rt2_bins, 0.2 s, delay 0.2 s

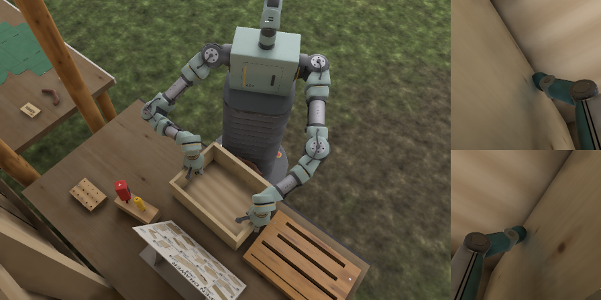R 425 -234 817, 1 2 -100, -53 -85 -2, 25, tips 0 -8 146, 15 22 149, -16 22 150. L 620 74 809, 0 -1 -100, -53 -85 1, 7, tips 0 16 146, 4 -8 143, -5 -8 142. Base. Camera 1082 -9 2141, -51 -7 -86, -17 99 2

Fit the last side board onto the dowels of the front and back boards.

0 127 127 139 128 128 128 134 128 112 128 140 130 127 116 129 127 128 128 128 128 128 128 171 128 128 128 128 128 128 128 128 128 128 128 128
